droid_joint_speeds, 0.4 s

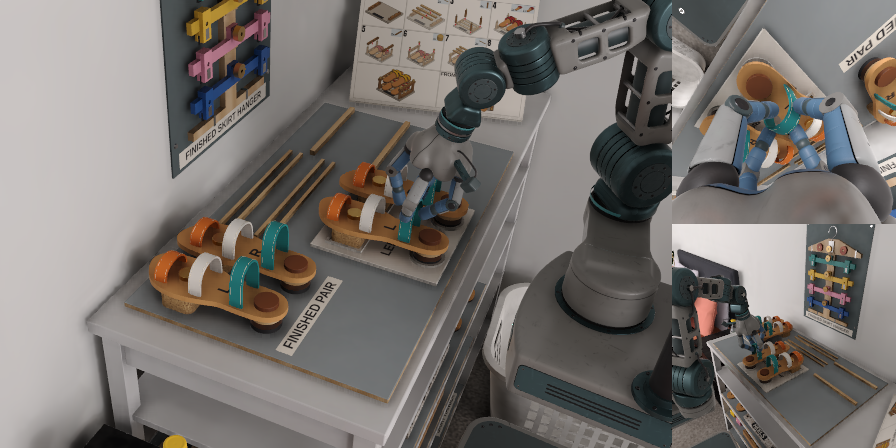R joints 80 -120 -2 121 14 47 25, 396 15 119, 27 2 -96, 96 6 27, 26, tips 0 -22 157, 30 0 159, 0 23 158, -31 0 159. Torso joints 502. Base. Camera 36 1078 876, 34 -73 -59, -88 -47 6

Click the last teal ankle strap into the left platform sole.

[-0.01, -0.01, -0.04, -0.01, 0.02, 0.05, -0.01, 0.84, 0.000, 0.000, 0.000, -0.031, 0.000, -0.017, 0.000, 0.000, 0.000, 0.034, 0.000, -0.021, -0.001, 0.000, 0.000, 0.000]
